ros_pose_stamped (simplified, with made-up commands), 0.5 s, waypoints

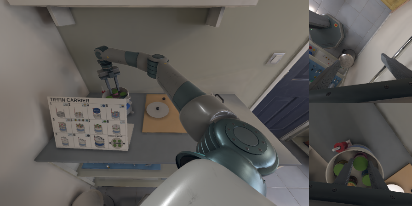R 773 -293 1022, 0 0 -100, -8 -100 0, 45. L 198 555 1193, 0 0 -100, 0 100 0, 128. Base. Head -45 41. Camera 113 -58 1459, 53 -53 -66, -70 -71 0
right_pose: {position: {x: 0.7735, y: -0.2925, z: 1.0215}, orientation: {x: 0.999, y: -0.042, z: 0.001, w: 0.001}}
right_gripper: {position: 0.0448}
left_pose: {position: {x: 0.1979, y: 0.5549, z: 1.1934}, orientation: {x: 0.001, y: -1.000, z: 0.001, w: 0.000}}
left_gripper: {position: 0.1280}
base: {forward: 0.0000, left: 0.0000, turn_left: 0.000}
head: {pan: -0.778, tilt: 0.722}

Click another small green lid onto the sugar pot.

right_pose: {position: {x: 0.7745, y: -0.2921, z: 1.0135}, orientation: {x: 0.999, y: -0.041, z: 0.001, w: 0.001}}
right_gripper: {position: 0.0350}
left_pose: {position: {x: 0.1984, y: 0.5548, z: 1.1931}, orientation: {x: 0.000, y: -1.000, z: 0.001, w: 0.001}}
base: {forward: 0.0002, left: 0.0000, turn_left: 0.000}
